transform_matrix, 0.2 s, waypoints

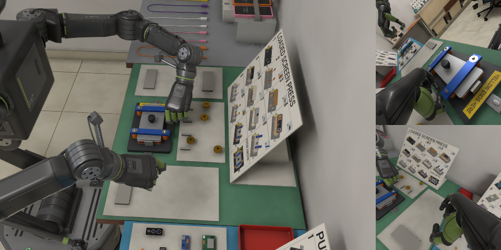R 466 -299 152, -8 33 -94, 98 20 -1, 22, tips 16 21 107, 17 73 108, 6 43 74, -10 40 66, -21 39 60. L 519 28 18, 0 0 -100, 29 96 0, 6, tips 18 -30 107, 19 -57 108, 6 -45 65, -10 -41 58, -21 -41 53. Base. Camera 607 -860 934, -3 69 -73, 100 6 1
right matrix: -0.183 0.980 -0.076 0.466 0.923 0.198 0.330 -0.299 0.339 -0.009 -0.941 0.152; gripper: 0.022; thumb: 0.016 0.021 0.107; index: 0.017 0.073 0.108; middle: 0.006 0.043 0.074; ring: -0.010 0.040 0.066; little: -0.021 0.039 0.060
left matrix: -0.956 0.292 0.000 0.519 0.292 0.956 -0.003 0.028 -0.001 -0.003 -1.000 0.018; gripper: 0.006; thumb: 0.018 -0.030 0.107; index: 0.019 -0.057 0.108; middle: 0.006 -0.045 0.065; ring: -0.010 -0.041 0.058; little: -0.021 -0.041 0.053
base: 0.000 0.000 0.000

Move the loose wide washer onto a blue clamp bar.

right matrix: -0.181 0.981 -0.074 0.467 0.925 0.195 0.327 -0.299 0.335 -0.010 -0.942 0.152; thumb: 0.016 0.021 0.106; middle: 0.006 0.044 0.074
left matrix: -0.960 0.281 -0.002 0.519 0.281 0.960 -0.011 0.027 -0.001 -0.011 -1.000 0.044; gripper: 0.002; thumb: 0.018 -0.030 0.106; index: 0.020 -0.053 0.106; middle: 0.006 -0.044 0.068; ring: -0.010 -0.041 0.060; little: -0.021 -0.040 0.053
base: 0.000 0.000 0.001
